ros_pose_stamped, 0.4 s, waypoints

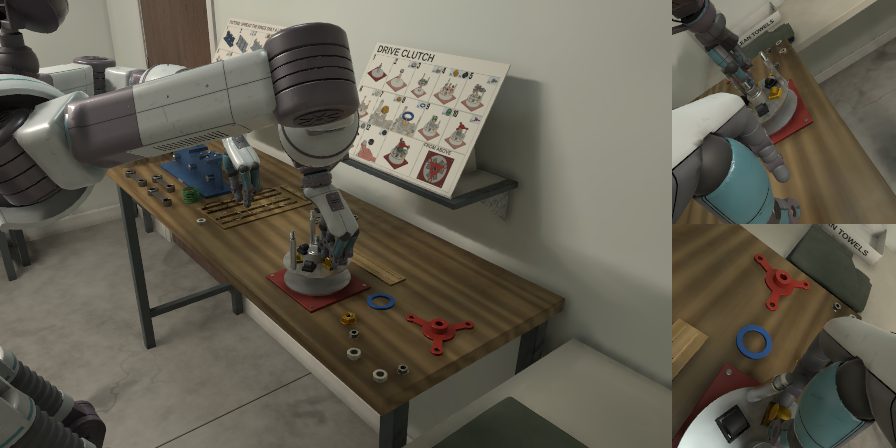R 601 -276 93, -3 26 -97, -1 -97 -26, 4, tips 21 41 153, 24 75 154, 9 55 79. L 561 50 136, 0 1 -100, -6 100 1, 8, tips 21 -38 153, 23 -79 155, 9 -54 93. Base. Camera -63 -1185 702, 54 73 -42, 80 -60 0
right_pose: {position: {x: 0.6011, y: -0.2763, z: 0.0928}, orientation: {x: -0.991, y: 0.000, z: 0.017, w: 0.129}}
right_gripper: {position: 0.0041}
right_thumb: {thumb_x: 0.0212, thumb_y: 0.0406, thumb_z: 0.1526}
right_index: {index_x: 0.0237, index_y: 0.0754, index_z: 0.1544}
right_middle: {middle_x: 0.0088, middle_y: 0.0549, middle_z: 0.0790}
left_pose: {position: {x: 0.5613, y: 0.0499, z: 0.1363}, orientation: {x: -0.030, y: 1.000, z: 0.005, w: 0.001}}
left_gripper: {position: 0.0085}
left_thumb: {thumb_x: 0.0209, thumb_y: -0.0375, thumb_z: 0.1528}
left_index: {index_x: 0.0235, index_y: -0.0787, index_z: 0.1547}
left_middle: {middle_x: 0.0087, middle_y: -0.0541, middle_z: 0.0930}
base: {forward: 0.0000, left: 0.0000, turn_left: 0.000}

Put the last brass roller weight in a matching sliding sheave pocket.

right_pose: {position: {x: 0.6012, y: -0.2771, z: 0.0889}, orientation: {x: -0.991, y: 0.001, z: 0.016, w: 0.130}}
right_gripper: {position: 0.0000}
right_thumb: {thumb_x: 0.0221, thumb_y: 0.0487, thumb_z: 0.1505}
right_index: {index_x: 0.0245, index_y: 0.0680, index_z: 0.1523}
right_middle: {middle_x: 0.0087, middle_y: 0.0540, middle_z: 0.0799}
left_pose: {position: {x: 0.5610, y: 0.0498, z: 0.1365}, orientation: {x: -0.030, y: 1.000, z: 0.005, w: 0.001}}
left_gripper: {position: 0.0081}
left_thumb: {thumb_x: 0.0210, thumb_y: -0.0374, thumb_z: 0.1528}
left_index: {index_x: 0.0228, index_y: -0.0782, index_z: 0.1548}
left_middle: {middle_x: 0.0087, middle_y: -0.0541, middle_z: 0.0934}
base: {forward: 0.0001, left: 0.0001, turn_left: 0.000}
